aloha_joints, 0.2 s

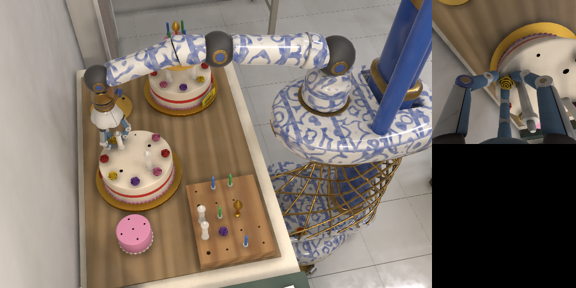R joints 6 74 14 31 -14 74 -122, 722 -18 116, 3 1 -100, -56 83 0, 27, tips 0 -19 146, 18 13 145, -19 13 147. Torso joints 533. Base. Camera 580 899 1217, -12 -60 -79, -98 19 0
[0.098, 1.294, 0.253, 0.540, -0.239, 1.298, -2.130, 0.19, 0.000, -0.019, 0.146, 0.018, 0.013, 0.145, -0.019, 0.013, 0.147, 0.533, 0.000, 0.000, 0.000]

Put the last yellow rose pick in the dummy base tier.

[0.098, 1.293, 0.252, 0.541, -0.240, 1.296, -2.130, 0.25, 0.000, -0.025, 0.147, 0.024, 0.014, 0.146, -0.023, 0.013, 0.147, 0.534, 0.000, 0.000, 0.000]
